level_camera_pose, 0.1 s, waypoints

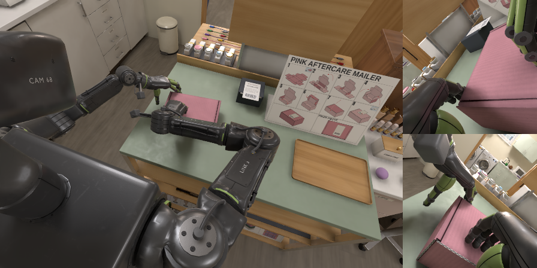R -80 648 504, 4 97 22, 20 -22 95, 42, tips 15 18 125, 21 75 125, 4 75 125, -13 76 121, -27 77 109. L -118 683 654, 24 97 11, -88 26 -40, 96, tips 15 12 123, 21 -106 124, 4 -106 125, -12 -107 121, -28 -104 102. Base. Camera 1580, 5 83 55, 100 -5 0
R480662376504597522520478595042t500500500i500500500m500500500r500500500l500500500 L470671414524597511412526460096t500500500i500500500m500500500r500500500l500500500 B500500500

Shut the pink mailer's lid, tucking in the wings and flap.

R480663376504598521520479596041t500500499m500498500 L470671414523597512413526459096l499500500
